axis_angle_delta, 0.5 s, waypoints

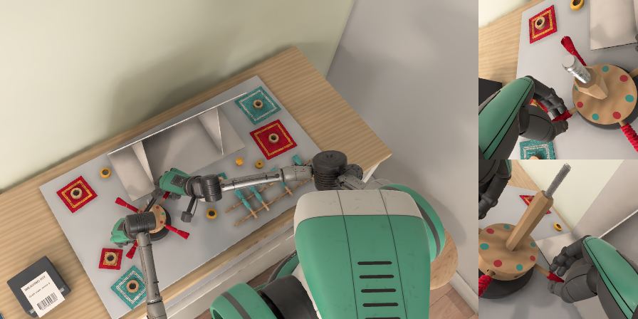R 533 111 861, 19 11 -98, 85 48 22, 12, tips 14 32 125, 24 60 126, 6 60 125, -10 43 56, -22 42 51. L 456 256 858, -26 -14 -96, -83 -48 30, 8, tips 14 -34 125, 23 -57 125, 7 -57 126, -10 -43 56, -22 -42 51. Base. Camera -45 374 2261, 35 -33 -88, -57 -82 8

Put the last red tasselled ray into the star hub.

right position: 0.1 -0.1 0.0; rotation: -0.56 0.27 -0.78 0.1; gripper: 3.3; thumb: 0.1 -1.0 -0.1; index: 0.0 1.1 -0.1; middle: 0.0 1.1 0.0; ring: 0.0 -0.2 0.6; little: 0.0 -0.2 0.4
left position: 0.0 0.0 0.0; rotation: 0.03 0.04 1.00 0.1; gripper: 0.0; thumb: 0.7 -2.0 -0.7; index: -0.2 1.0 -0.4; middle: -0.1 1.0 -0.4; ring: 0.0 0.0 0.0; little: 0.1 0.1 0.1
base: 0.0 0.0 0.0
